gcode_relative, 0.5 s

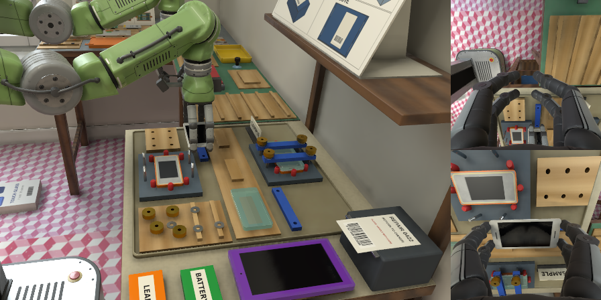R 533 -37 76, 1 1 -100, 1 100 1, 113, tips 18 -65 148, 18 64 148, -18 64 148, -18 -65 148. L 500 217 121, 0 0 -100, 100 -4 0, 21, tips 19 19 147, 18 -18 146, -18 -18 146, -18 18 146. Base. Camera 409 -824 512, 21 83 -52, 98 -21 5

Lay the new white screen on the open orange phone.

T1 G91 G1 X-66.8 Y-61.0 Z-17.8 A0.0 B0.0 C0.0 S98.4
T2 G91 G1 X-0.1 Y-0.4 Z0.2
